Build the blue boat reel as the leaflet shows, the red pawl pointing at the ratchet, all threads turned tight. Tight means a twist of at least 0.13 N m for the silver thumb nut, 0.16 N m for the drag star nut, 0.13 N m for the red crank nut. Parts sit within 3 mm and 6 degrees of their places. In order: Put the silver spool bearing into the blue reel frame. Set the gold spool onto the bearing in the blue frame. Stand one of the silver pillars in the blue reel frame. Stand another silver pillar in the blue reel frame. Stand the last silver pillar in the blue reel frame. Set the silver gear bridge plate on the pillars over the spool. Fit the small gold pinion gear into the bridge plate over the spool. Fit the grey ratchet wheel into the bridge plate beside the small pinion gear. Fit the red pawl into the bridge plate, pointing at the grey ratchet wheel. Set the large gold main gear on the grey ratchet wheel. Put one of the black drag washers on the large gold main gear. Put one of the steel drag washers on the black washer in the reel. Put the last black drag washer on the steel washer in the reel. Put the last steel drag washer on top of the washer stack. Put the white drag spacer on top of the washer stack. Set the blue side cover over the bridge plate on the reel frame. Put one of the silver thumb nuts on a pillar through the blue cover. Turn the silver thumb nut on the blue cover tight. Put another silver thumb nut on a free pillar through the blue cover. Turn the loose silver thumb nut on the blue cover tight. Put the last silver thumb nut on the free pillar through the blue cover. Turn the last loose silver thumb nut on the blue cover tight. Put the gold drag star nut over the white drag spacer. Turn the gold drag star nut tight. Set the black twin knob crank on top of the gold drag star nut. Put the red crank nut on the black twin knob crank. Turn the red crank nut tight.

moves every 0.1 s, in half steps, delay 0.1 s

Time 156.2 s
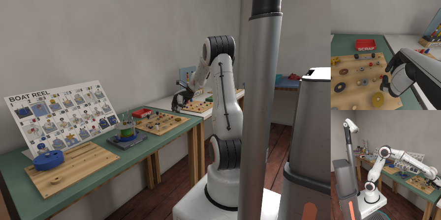C517 R510597539455589493487501599003t524549654i525585657m509561605r486557593l470556585e551500417

R509504489499556519500
R506506492502538512500
R502506493502524506500
hold
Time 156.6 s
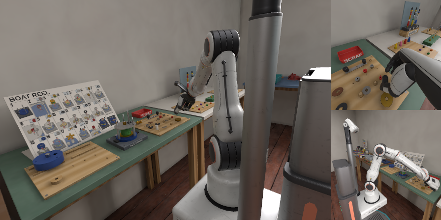C517 R511598539445583509519501598003t524549654i525585657m509561605r486557593l470556585e550497409

R499500498502502499500
hold
hold
hold
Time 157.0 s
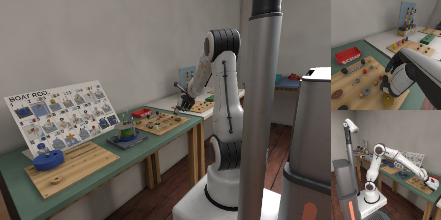C517 R511598539446583511520500598003t524549654i525585657m509561605r486557593l470556585e550497408

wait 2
R485510498500506500500
R473522500498510501500
R475532499498508499500
R489532499
